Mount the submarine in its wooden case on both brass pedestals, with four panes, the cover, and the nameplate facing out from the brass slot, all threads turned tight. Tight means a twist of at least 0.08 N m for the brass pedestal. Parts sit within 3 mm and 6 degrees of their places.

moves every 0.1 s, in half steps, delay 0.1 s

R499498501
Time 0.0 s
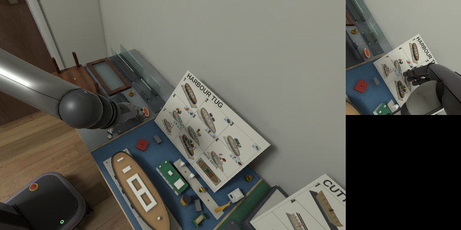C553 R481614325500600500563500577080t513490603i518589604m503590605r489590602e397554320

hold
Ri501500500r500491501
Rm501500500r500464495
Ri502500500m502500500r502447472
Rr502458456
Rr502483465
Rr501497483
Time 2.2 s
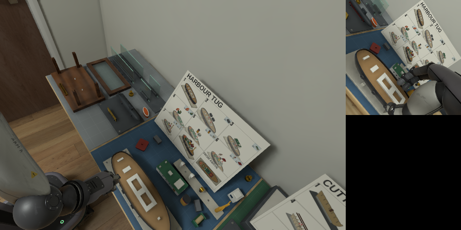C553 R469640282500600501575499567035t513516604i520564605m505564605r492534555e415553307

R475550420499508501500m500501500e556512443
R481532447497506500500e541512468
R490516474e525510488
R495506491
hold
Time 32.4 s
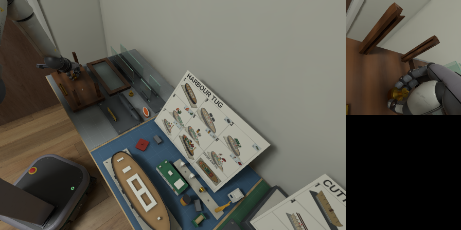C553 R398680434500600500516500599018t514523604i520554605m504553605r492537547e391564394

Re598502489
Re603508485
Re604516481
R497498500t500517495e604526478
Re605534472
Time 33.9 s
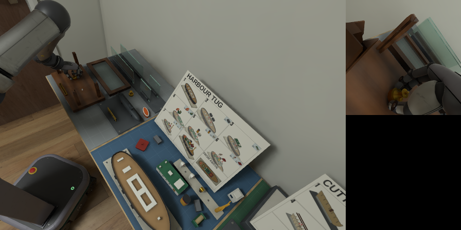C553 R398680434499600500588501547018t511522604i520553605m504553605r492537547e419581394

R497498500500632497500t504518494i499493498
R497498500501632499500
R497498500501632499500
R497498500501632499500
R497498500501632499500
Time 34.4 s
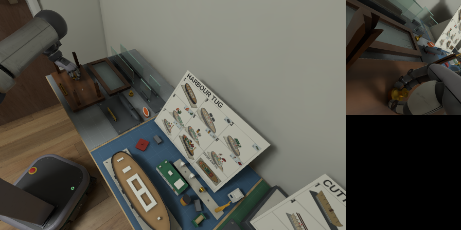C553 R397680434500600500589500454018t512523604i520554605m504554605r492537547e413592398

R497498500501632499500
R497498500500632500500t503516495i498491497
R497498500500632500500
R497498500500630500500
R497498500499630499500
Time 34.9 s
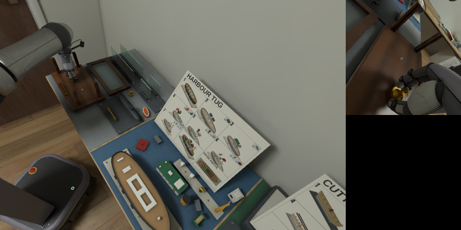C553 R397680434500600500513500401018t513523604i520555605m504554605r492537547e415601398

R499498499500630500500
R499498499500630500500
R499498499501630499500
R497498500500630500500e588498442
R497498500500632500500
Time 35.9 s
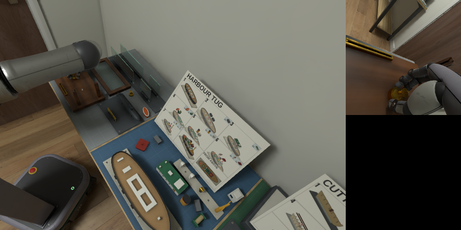C553 R397680434501600499402501522018t513523604i520554605m504553605r492537547e445597375

R492498500501632501500
R490498501500628503500
R496496501501612501500e375366576
R504496502501590499500t505519495i499495499m501494498
R507496502502558496500
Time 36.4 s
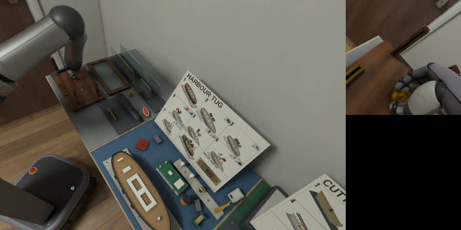C553 R396680434499600499453500588018t510522604i519552605m505553605r492537547e429572384

hold
Ri499491498
hold
hold
hold
R499498501500494500500t500510497i499494498m500496498
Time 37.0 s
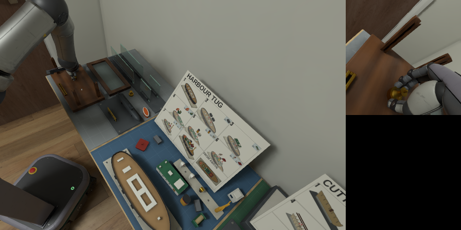C553 R397680434500600500465500594018t514523604i520554606m506554606r492537547e424569386

R499498501500484500500t500501500i500499500m500499500
R497498500500464500500t500499500i500502500m500501500
R494500500500440500500t500498500i500503500m500503500
R492500500500412500500t500497500i500504500m500504500
R497500500500390500500t500494500i500508500m500508500r500499502e618644422
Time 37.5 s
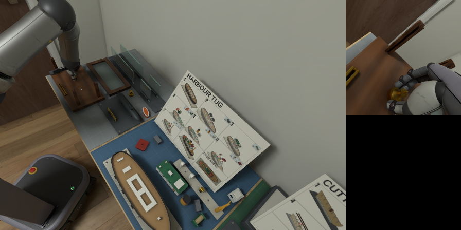C553 R396680434499600499444500583024t514519605i521557606m506556606r492537547e436578380

R508498500501376499500t499495500m500506500r500498505
R511498501501368499500i499503499r500498506
R504498499501364501500t499500499r500499505
R496498498500362503500t499502500r500499503
R494498497499362501500r500500502
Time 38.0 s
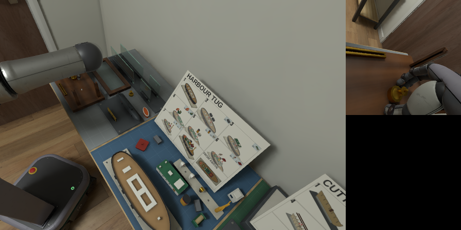C553 R397680435501600500400501506035t513515604i520563605m506562606r492534554e442601378

R494496497499362501500
R497496497499362501500r500500501
R496496498499362501500
R496498498499360499500
R496498498500360497500
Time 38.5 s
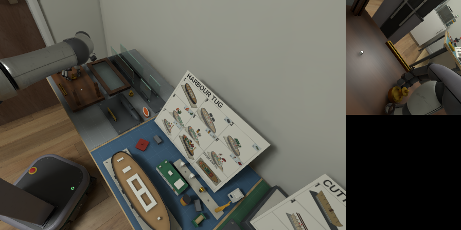C553 R397680434499600500442500419034t513516605i520563605m506562606r492534555e425606393

R499498499500360497500
R499498499500362497500
R499498499500362497500
R499498499500362497500
R500498500499362499500
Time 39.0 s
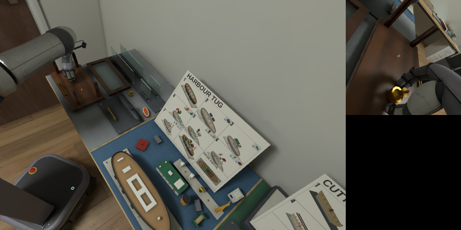C553 R397680434500600500539500408034t513516605i520563605m506562606r492534555e415601398

R500498500499362499500
R500498500500364500500
R499498499500364500500
R499498499500364500500
R497498497500362500500
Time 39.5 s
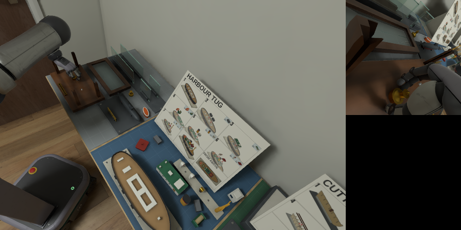C553 R397680435500600500599500484034t513516605i520563605m506562606r492534555e417591397

R499498499500364500500
R496498498499364501500
R497498500500364500500
R496498498500366500500
R497498497500380500500e552470456
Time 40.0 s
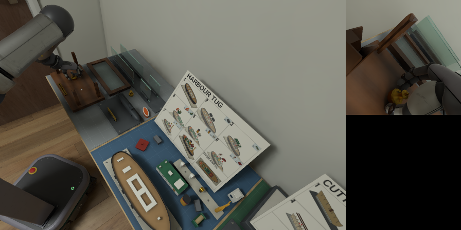C553 R397680435500600500566500575034t513516605i520563605m506562606r492534555e426580390

R497498497500402500500
R499498499500438500500
hold
R499498501500490500500
hold
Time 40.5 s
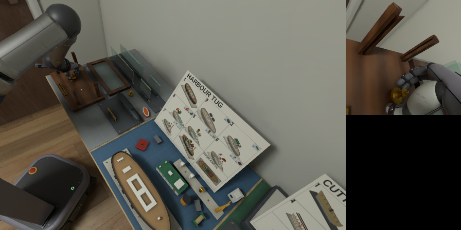C553 R397680434500600500517500599034t513516605i520563605m506562606r492534555e431577385

hold
hold
Rt500506500i500496500m500494500
hold
Rt500506499i500496500m500494499
Rt500500499i500496500m500494499
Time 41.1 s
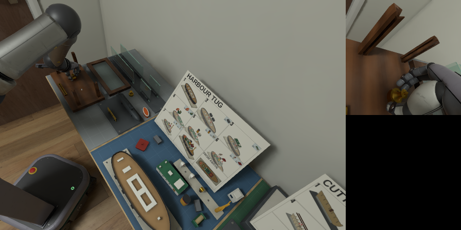C553 R397680435500600500516500599026t513520605i520559605m506557606r492534555e431577385

Ri500496500m500494500
Ri500496500m499500500
Ri500496500
Rt500500501i500495500
Ri500495500
Rt500504499i500499499m500498499
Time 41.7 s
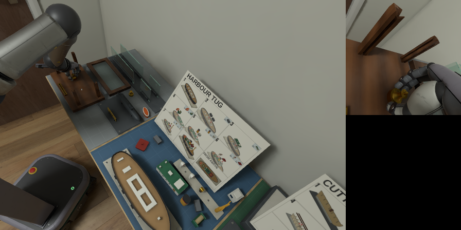C553 R397680435500600500516500599022t512519605i520553606m505555605r492534555e431577385

Rt501508498i499497499m500496499r500500498
hold
R499498499500510500500t501508498i499495498m500496499r500500497
R499498499500528500500t501509498i499494498m500495498
R499498499500556500500t501511498i499493498r500500498
R499498499500588500500m500495498r500500498e466520531
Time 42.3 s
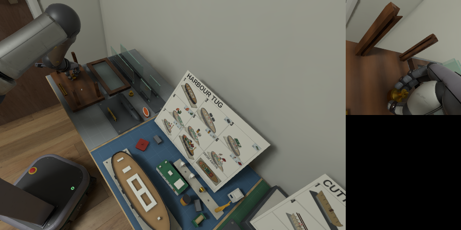C553 R397680435500600500530500595019t513521604i520553605m505553605r492534552e430578386

R499498499500612500500r500500498
R499500499500626500500t501512497m500495498r500500498
R499498499500630497500t501514497i499493498m500494498r500500498
R499498499500630497500t502515496i499492498m500493498r500501498
R497498497499630499500t502516495i499492497m500493497
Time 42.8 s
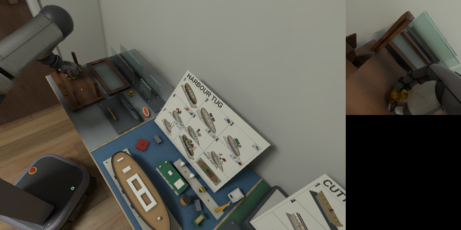C553 R397680435500600500593500538019t511521604i520552605m505553605r492534549e420585394

R497500497500630500500r500501499
R496500498500632500500t503516496m500492497r500501499
R496498498500632500500
R497498500500630500500
R497498500500630500500
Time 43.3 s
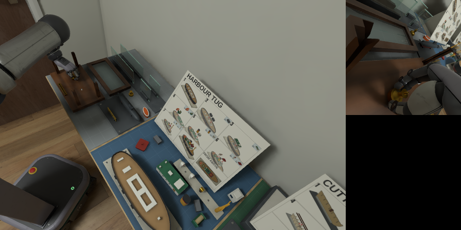C553 R397680434500600500584500446018t512522604i520553605m505553605r492536547e414595398

R497500500500630500500
R497500500501630499500
R497500500501630499500
R499500501501632499500
R499500501500632500500
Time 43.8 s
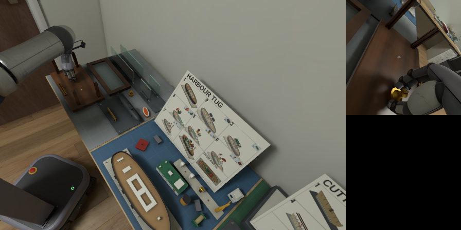C553 R396680434500600500504500400018t513522604i520553605m506553605r492536547e417603397

R499498501500632500500
R499500501500630500500
R499500501500630500500
R499500501500630500500
R499498501501632499500
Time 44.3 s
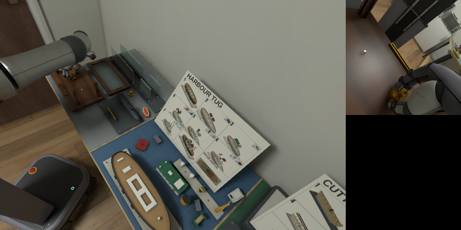C553 R396680434500600499420500440018t513522604i520553605m506553605r492536547e432604388

R499498501501632499500
R500500500501632499500t501514496m499491496r500501499
R500500500503630500500
R500500500503630500500
R497500500503628500500
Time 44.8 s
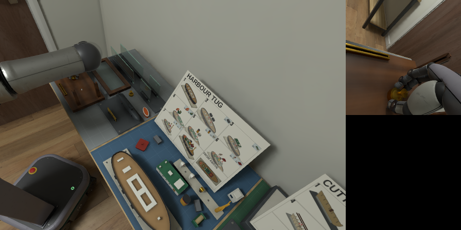C553 R396680434501600499405501531018t513522604i520553605m505553605r492537546e445597374

R492500500501622501500
R494498500500614503500
R501498499501598501500t502517495i499494498m500493497e362372580
R506496497501578499500
R506498497502548496500
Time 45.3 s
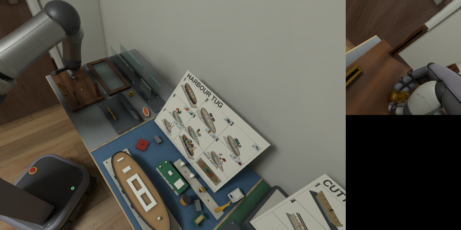C553 R396680435499600499456500590018t511520604i520551604m505551604r492537546e427571385

hold
Rt503514497i499495499m500494497
Rt501511498i499495499m500495498
Rm500494498
Rt500510498m500494498
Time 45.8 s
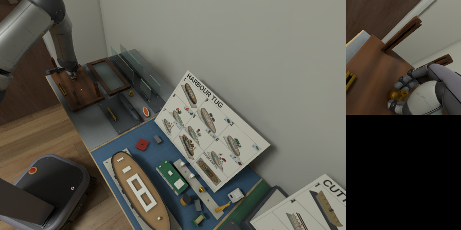C553 R396680434500600500465500594019t513521604i520553605m505552605r492537546e422569387

R499498499500496500500t500505499i500497499m500497499
R499498499500492500500t500500499i500501500m500500499
R499500499500474500500t500499500i500502500m500502500
R496500498500452500500t500497500i500503500m500503500
R493500498499424501500t500496500i500504500m500504500
R497500500500402500500t500494500i500507500m500507500r500499502e636636417
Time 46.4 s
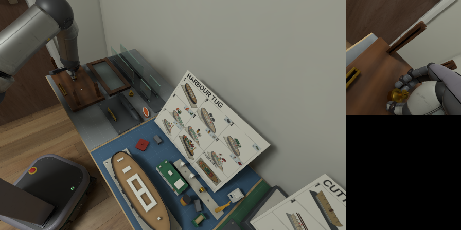C553 R395680434499600499443501582026t513518604i520556605m505556605r492537546e433575382

R508498500501384499500t500497500r500499504
R513496499503374500500t499499500r500499504
R509496498501366501500t499501500r500499505
R500498497500364503500t499502500r500499504
R496498498500362503500r500499504
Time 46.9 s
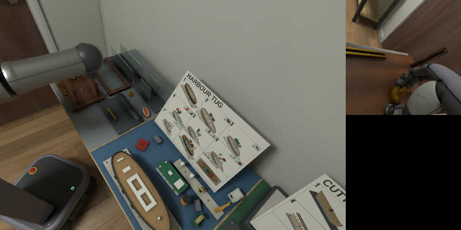C553 R397681434501600500400501506034t513515604i520562605m505562605r492535553e444601376

R496498498499362501500t500501500
R497498497499362501500
R497496497500360500500
R494498497499362499500
R496496498499362499500
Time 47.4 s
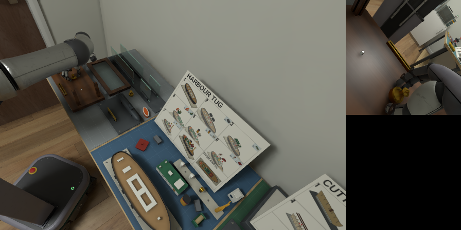C553 R397681434499600500442500418033t512516604i520562605m505562605r492534555e427606391

R497498500500362497500
R500496500500360497500e438474533
R500498500500360497500
R499496499500362497500
R499498499499362499500
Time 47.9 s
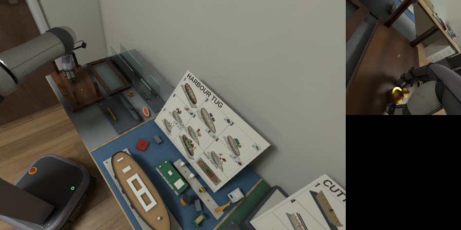C553 R397681434500600500539500408033t512516604i520562605m505562605r492534555e415602398

R499498499500362500500
R500498500500362500500
R500498500500364500500
R499498499500364500500
R499498499500364500500
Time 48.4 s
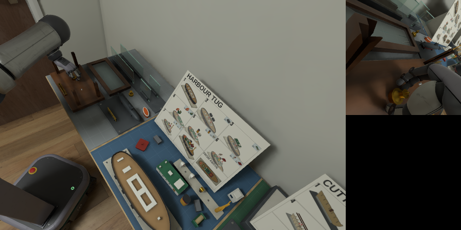C553 R397681434500600500599500484033t512516604i520562605m505562605r492534555e416591397

R496498498500364500500
R497498500500364500500
R496498498500364500500
R499498499500362500500e554460456
R497498497500372500500
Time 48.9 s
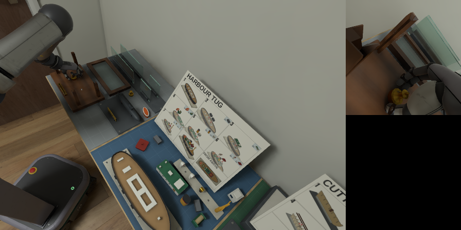C553 R397680435500600500566500575033t512516604i520562605m505562605r492534555e424580391

R497498497500390500500
R497498497500420500500
R499498499500454500500
hold
hold
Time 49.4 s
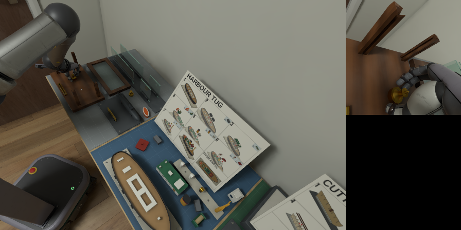C553 R396680434500600500516500599033t512516604i520562605m505562605r492534555e430577385

hold
Rt500503500i500496500m500498500
Rt500505500i500494500m500496500
hold
Rt500504500i500494500m500496500
Rt500504500i500494500m500496500
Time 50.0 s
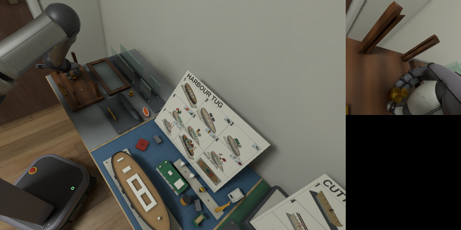C553 R397680434500600500516500599024t513520604i520556605m505558605r492534555e431577385

Rt500499500i500494500m500496501
Ri499500499m501496500
Ri499500499m501495500
Rt500502500i499496499m500499500
Rt501508499i499493499m500497499
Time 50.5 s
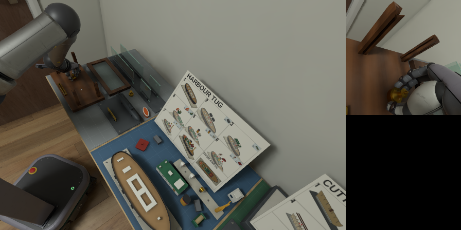C553 R397680434500600500517500599021t513520605i520554606m505554606r492534555e431577385

Rt501513497i499491498m499495497r500500497
Rt501514496i499490497m500493497
R499500499500502500500
R497498500500518500500r500500498
R497498500500538500500r500500498e488510514
R497498500500572500500t501514496r500500498
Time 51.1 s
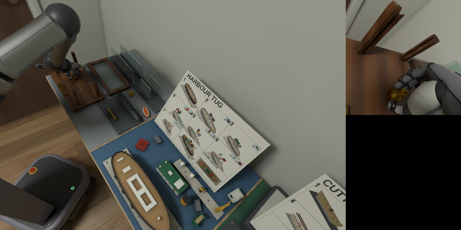C553 R397680434500600500522500598018t512522604i521552606m506553605r492534551e430577386

R497498500500600500500r500500498
R499498499500620500500t503516496i497491497m499493497r500500498
R499498499500628497500t504517495i497490497r500501498
R499498499500632497500
R497498497499632499500r500501499e459552532
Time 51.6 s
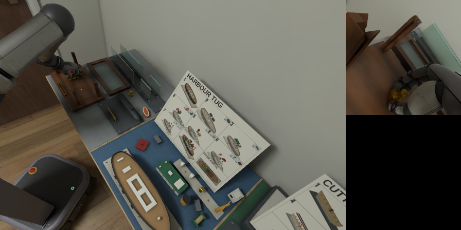C553 R397680434500600500583500555018t512521604i520552606m505552605r492535548e420584394

R496498498500632500500
R497498500500632500500
R497498500500632500500
R497498500500632500500
R497500500500630500500
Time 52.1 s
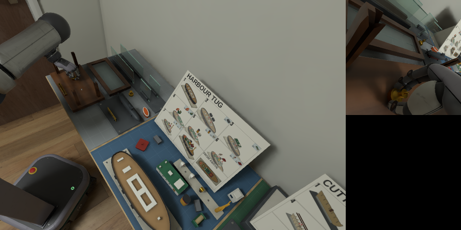C553 R397680434500600500593500463018t512522604i520552606m505553605r492535548e415595398

R497498500500630500500
R496498501501632499500
R497498503501632499500
R499500501500632500500
R499500501500630500500
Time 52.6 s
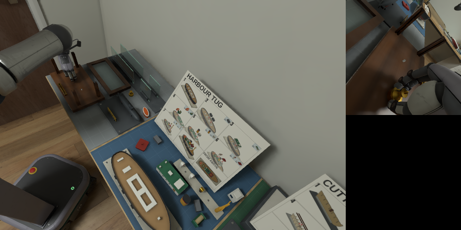C553 R396680434500600500523500403018t513522604i520553606m505553605r492535548e416603397

R499498501500630500500
R499498501501632499500
R499498501501632499500t501516496i498488496r500501499
R499498501500632500500
R500498503500632500500
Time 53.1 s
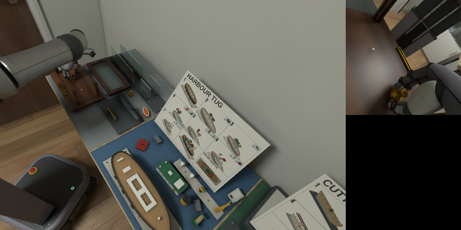C553 R396680434501600500433500426018t512522604i520553606m505553605r492536547e430605389

R500500503501632501500
R500500503503632500500
R500500500503632500500
R500498500501630499500
R499500501501630499500
